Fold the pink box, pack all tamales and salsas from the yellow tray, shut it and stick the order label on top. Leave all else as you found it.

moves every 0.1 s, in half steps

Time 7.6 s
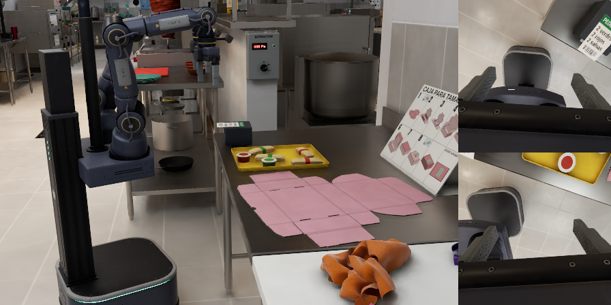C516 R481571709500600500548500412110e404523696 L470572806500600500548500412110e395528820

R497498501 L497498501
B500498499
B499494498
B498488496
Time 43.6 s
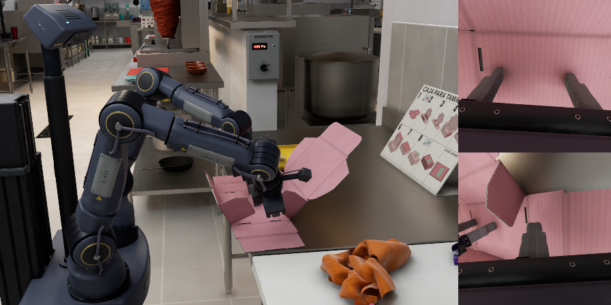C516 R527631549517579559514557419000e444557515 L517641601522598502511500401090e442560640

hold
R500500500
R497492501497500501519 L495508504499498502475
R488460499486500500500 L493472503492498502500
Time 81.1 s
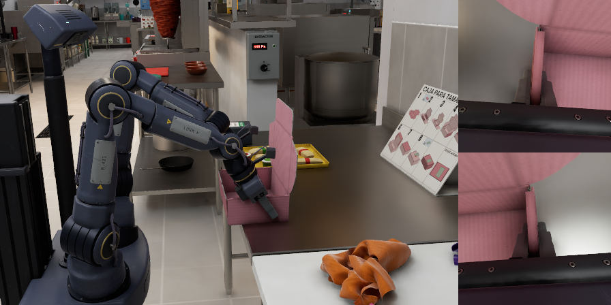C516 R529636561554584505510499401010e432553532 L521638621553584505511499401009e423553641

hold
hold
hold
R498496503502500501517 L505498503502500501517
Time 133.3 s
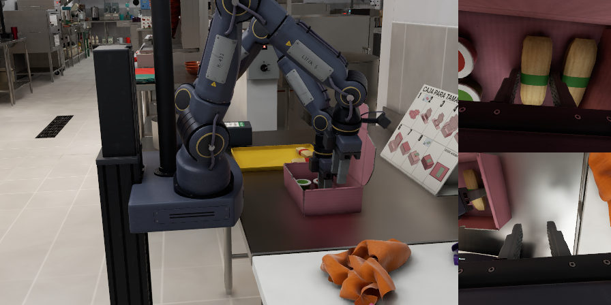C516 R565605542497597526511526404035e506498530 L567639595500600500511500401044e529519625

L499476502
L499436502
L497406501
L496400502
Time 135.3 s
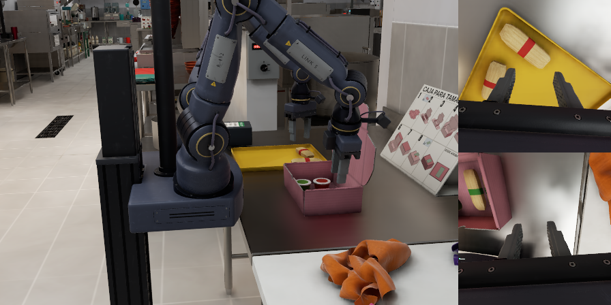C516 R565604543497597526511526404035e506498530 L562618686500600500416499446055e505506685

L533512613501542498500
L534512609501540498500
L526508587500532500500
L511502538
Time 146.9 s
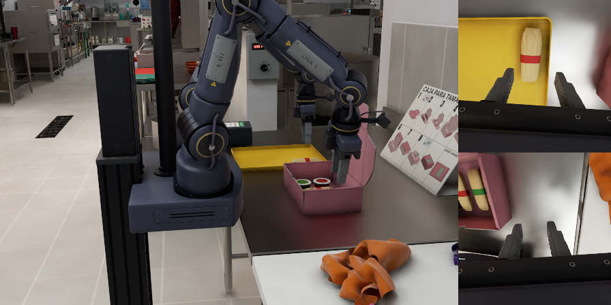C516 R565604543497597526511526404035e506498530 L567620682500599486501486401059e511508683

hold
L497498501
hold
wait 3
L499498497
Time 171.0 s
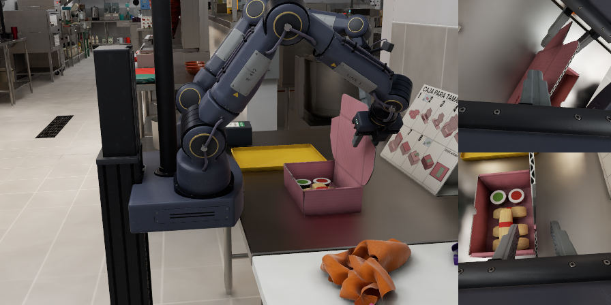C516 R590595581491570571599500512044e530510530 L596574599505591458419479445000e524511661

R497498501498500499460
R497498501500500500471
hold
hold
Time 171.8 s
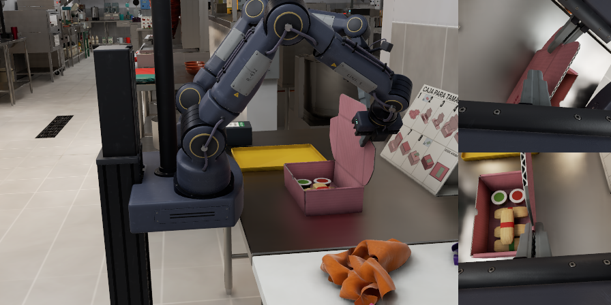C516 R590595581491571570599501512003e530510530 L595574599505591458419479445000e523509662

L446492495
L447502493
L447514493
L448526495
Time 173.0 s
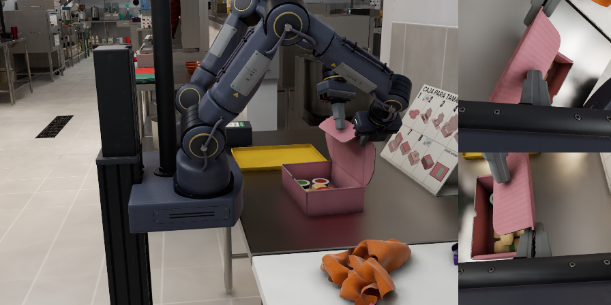C516 R590595582490571570599500514003e531510530 L577588597506590458419479445000e516505665

L494490501
L493472500
L499460502
L508456503
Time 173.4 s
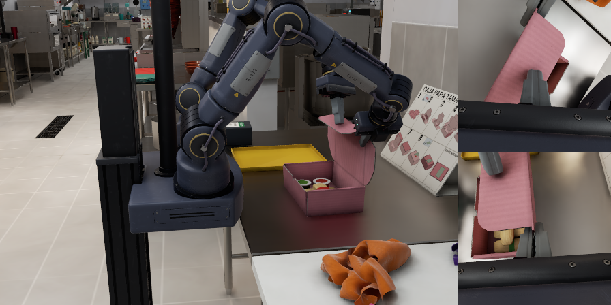C516 R590595581491571570599500513003e531510530 L577583597505591458419479445000e514504666

L524452504
R497498501501502498523 L533454505
L522470503
L506490502
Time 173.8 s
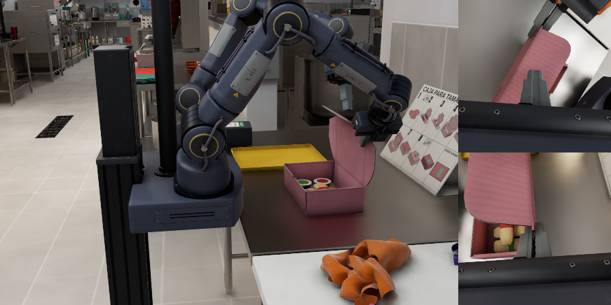C516 R590595581491570570599500512003e530509530 L582574597505591458419479445000e515505665

R499498502500500500500
hold
hold
R498494496499504502504 L497498508500500500514
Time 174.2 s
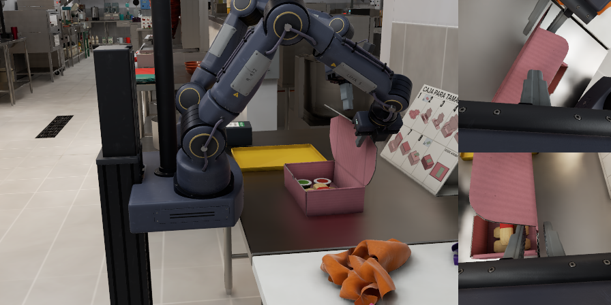C516 R590595581491570570599500512026e530510530 L582574598505591458419479445000e515505665

R502470472494518513500 L490494541498494503508
R505444446489532524505 L481492579497488505511
R507434435486538529500 L476490597496488507500
R513444434485540531504 L476490597496488507515
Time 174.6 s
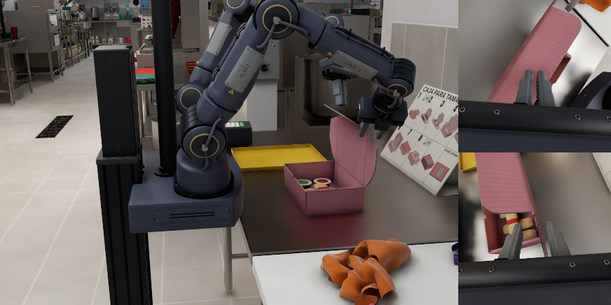C516 R591587573494574568599512495035e524506529 L580573609505590457423476441006e509503672

R530482436485542533500 L479492597496486507500
R544522441485544533505 L479494597496486507518
R550552449485542533500 L492502595494486508500
R545564460485542531505 L506512593494486508506
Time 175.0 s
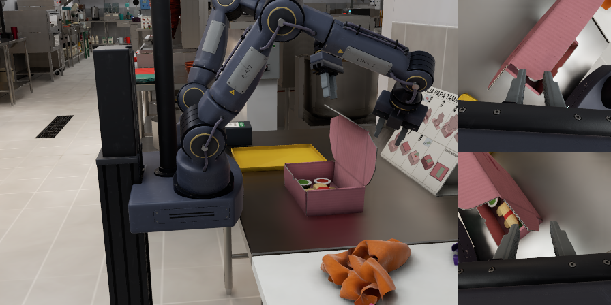C516 R600587558495580560584536459044e531509531 L576572633505588453432469434024e500502680

R525580483485542531500 L525524589496486507500
R504582505486538529500e538522530 L539534579496486507505
R496554509491524518500e524512525 L548542573497486508500
R497516505497508505500 L550548566497486508507
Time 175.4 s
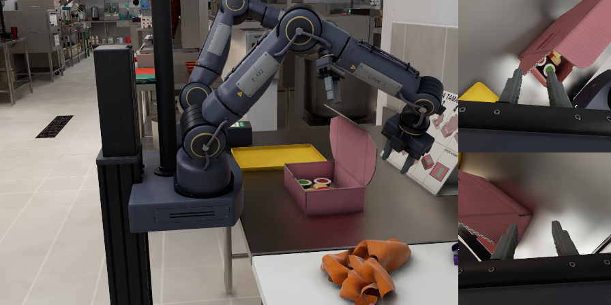C516 R603602557493585553562545435049e539515536 L585579650505587451441463428035e506506684

L540562553496484507500
L528578533496484507506
L515588510496486507500
L504586493496488507500
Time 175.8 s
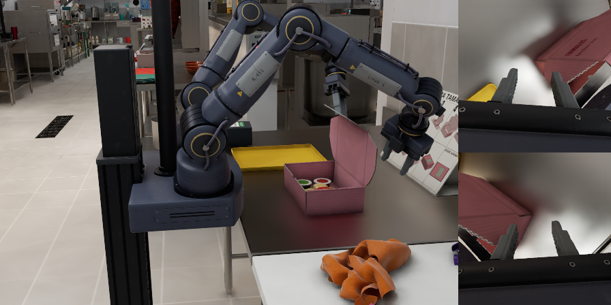C516 R603603557494585553561545435049e539514536 L592596658505585448452457424048e517514687

L498552492498492503500
L496518495
hold
hold
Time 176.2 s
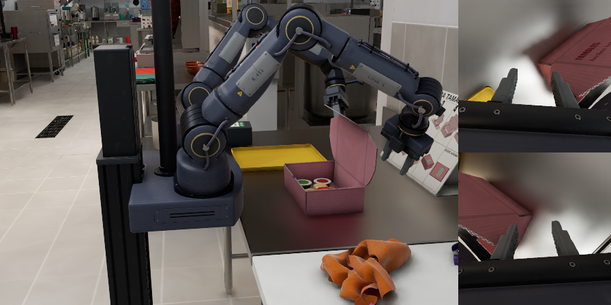C516 R603603557493585553561545435049e539514536 L592603657506585447455455423048e519516688

hold
hold
L498498499
L498498496
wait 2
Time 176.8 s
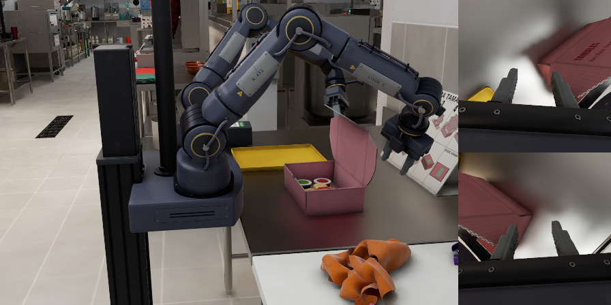C516 R603603557493585553561545435049e539514536 L592603656506585447455455423048e519516688

hold
R484498499500498500500 L475498498500496500500
R472498496 L456498495
R466496494500498500500 L456498495
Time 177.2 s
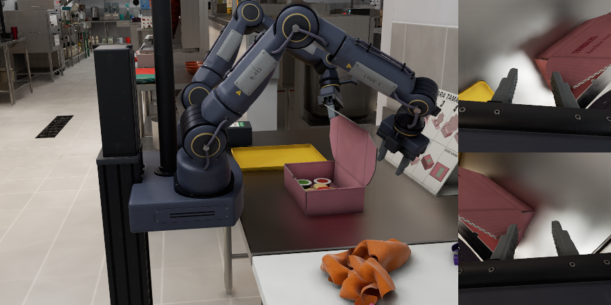C516 R600603557493585553562545436049e537513535 L587603656506585448457455422048e515513688

R467498495 L464500496498498499500
R471500497 L472500496
R471502497 L472500496500500500500
R469502499 L469502492
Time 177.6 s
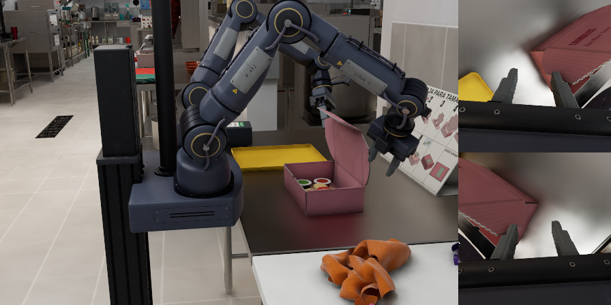C516 R593603556493585553562545436048e533510534 L580603655507585447457455422048e510510689

R466502501 L469502489
R463502505 L468502483
R465502513501494496500 L468500479499506497500
R474496521502472482500 L480496472502528482500
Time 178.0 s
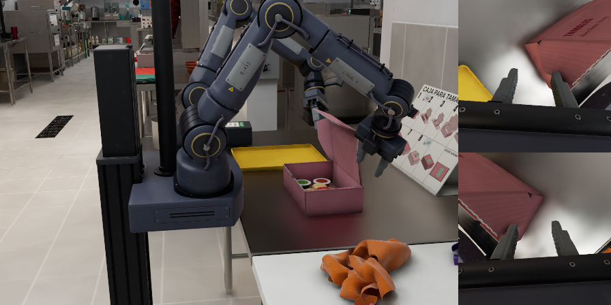C516 R586603557493585552566543439048e528507533 L574604652507585447452457424048e506508688

R485488531505446467500 L494488465505552467500e496498495
R490484537508434459500 L500484460505566460500e501500496
R488482543507430457500 L501482455505572456500
R489480546507428457500 L502480453507574454500
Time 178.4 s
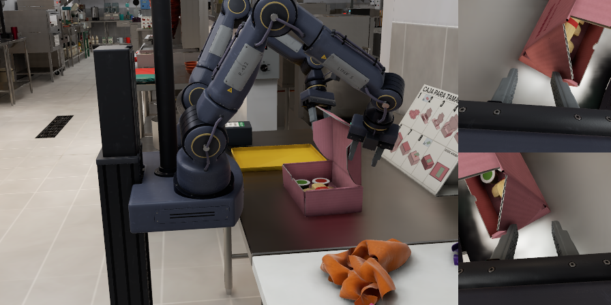C516 R584600565493585552596520482048e524505531 L574601644507585448412481457048e505508688

R494478549507426454500 L506478451507574454500
R496474550507424450500 L510474449507576450500
R496470550508428448500 L512470453507572450500
R496478531505454467500 L505480470505546467500
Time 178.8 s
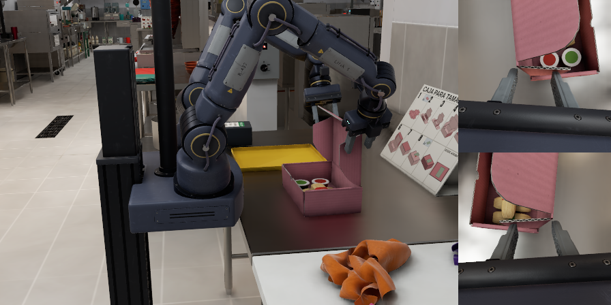C516 R584595575495585553593484534049e522504530 L576595634509585448402516508048e506508688

L501492488
hold
L500498500498498499500
hold
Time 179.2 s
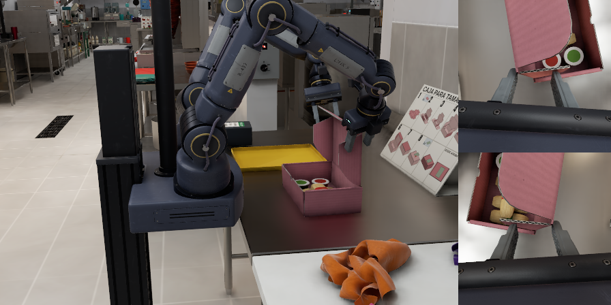C516 R584595575495585552591483537049e521504530 L576595633510585448402518511048e506508688

hold
R481504507504496493500 L481504490499504494500
R463508509507490486500 L466510480497510486500
R453514505508486481500 L459514482497514479500
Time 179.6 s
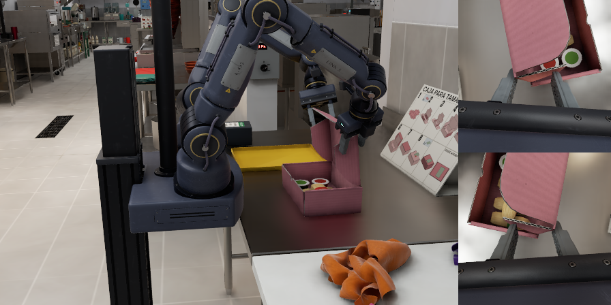C516 R579596576498583555588475541049e518503528 L572597631513583446404525516048e503507689

R458520501510484478500 L458520487497516476500
R461524501511482476500e481496485 L462526489498516474500
R462528499509482475504 L463528490498518474504
R465530498509482475500 L465530491498518474500
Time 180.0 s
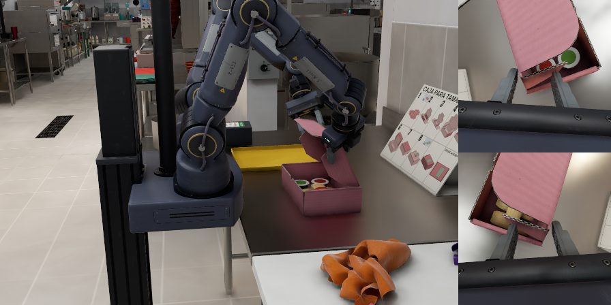C516 R571602576506579561576457549049e513502524 L564602629522579443414543527048e498507693

R468532498508482477500 L468534491498518474500
R476528501506486480500 L476530493498514477500
R483524501504490486497 L483524493499510483497
R483524501505492489500e506522458 L486522496501508488500
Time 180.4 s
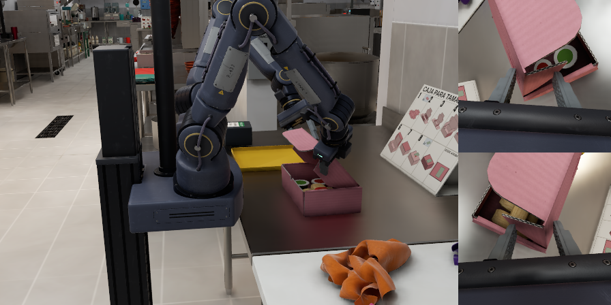C516 R567608576509575565564445554053e513503521 L559608628528574439425556534053e498511699

R484526499503494488500e504536428 L486526496501506488500
R488530497503498485507e504546418 L486532496502504487500
R489530498503500488500e506546432 L487532498502502489500
R493516500502500494500e503528463 L493518500502500494500
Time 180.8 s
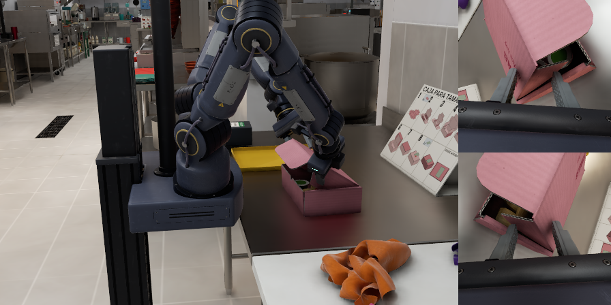C516 R564614576515573567558438554050e514512505 L557614627532573439430562537050e500517705

Re501508491
L498500499
hold
hold
hold
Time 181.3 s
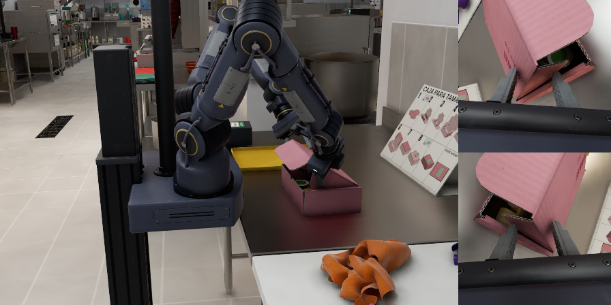C516 R564614576515573567557438554050e514513504 L557614627533572439431562537050e501517705

R507478468493512503503e466478508 L507484536505488518503
R514454440486524507507e430454526 L520468571510478535495
R507430442481530507500e415438552 L548468568514474540500
R504418462481530507504e411438568 L578482549516472542493
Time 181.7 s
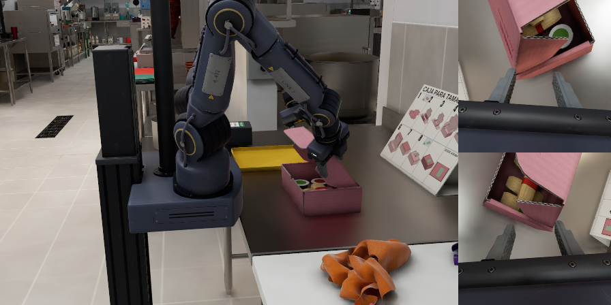C516 R566603565523580555569447549060e502505510 L565609639523583450413541528053e498508695

R502412482480530508500 L597494535516472542500
R497416501480530508500 L594500521514474540492
R492430531480530508500 L579512493514474540500
R491452557482528509500 L563526463515474539500
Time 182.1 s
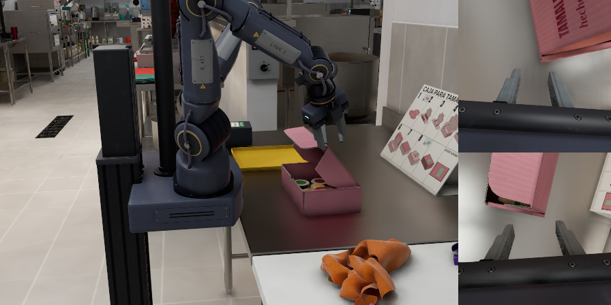C516 R565587569527589537582458540060e485496523 L584611641504592462401509512039e517512685

R491466571483528508500 L550538439515474536500
R491474578484528506500 L539542427513476535497
R490482580486526507500 L526544424510480528507
R487490588483528508500 L520548415509484523500
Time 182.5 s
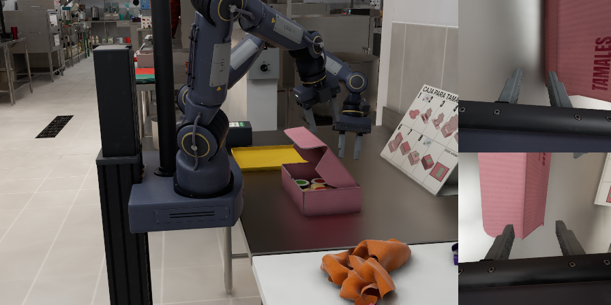C516 R564582586527594519591468527060e495498520 L592621624486594470401484495036e536523669

R486498589483530508500 L514550413506490513500
R486504589484528506500 L505548412
R487506566488520504500 L499534437
R493504529494510501500 L497514472498500499500
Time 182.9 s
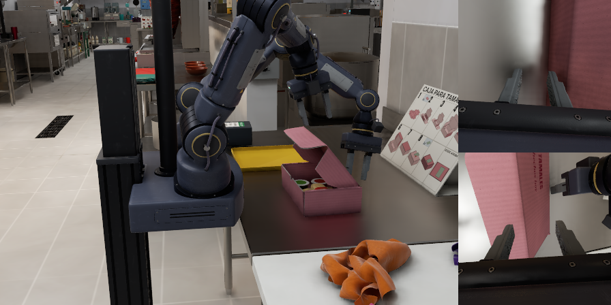C516 R562583602526597504595474514060e518502529 L593630609483594471402480492036e544532656

hold
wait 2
R497498501
hold
hold
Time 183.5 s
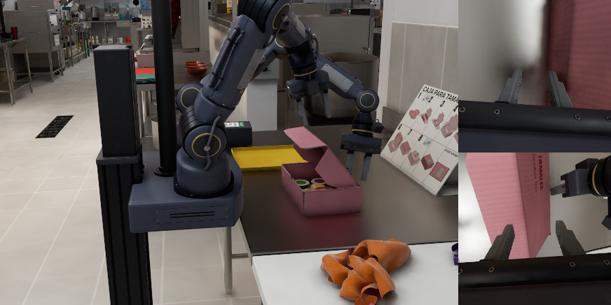C516 R562583602526597504596474514060e519502530 L593630609483594471402480492036e544532656

R493506500 L497498501
R473536497 L489498498
R456566495 L483498496
R461564493 L487498498500502500500
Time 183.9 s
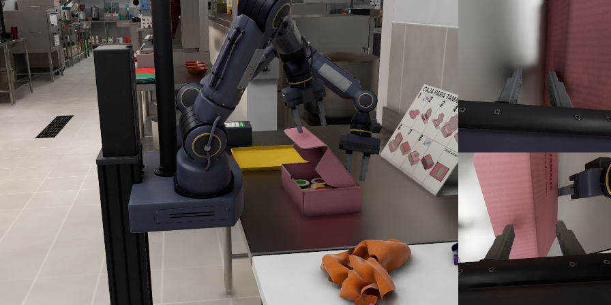C516 R557590601526597504596474514060e519502531 L591630608483594470402480492036e544531656

R476550496
R488542499
R493542500e529514510
R493542500
